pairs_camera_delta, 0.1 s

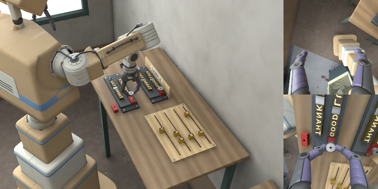R -52 -8 1746, 1 74 67, 86 -35 37, 19, tips 0 -18 145, 0 17 145. L -503 -365 1816, 0 74 68, 81 40 -44, 126, tips 0 75 146, 0 -74 147. Base. Camera 1239, 0 -73 -68

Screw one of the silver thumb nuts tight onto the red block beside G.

R: position x=+0 y=+3 z=+1 rotation rx=+0.2 ry=-0.1 rz=+0.1 grip=-15 thumb thumb_x=+0 thumb_y=+17 thumb_z=-7 index index_x=+0 index_y=-26 index_z=-12 | L: position x=+0 y=+1 z=+0 rotation rx=+0.0 ry=-0.1 rz=+0.0
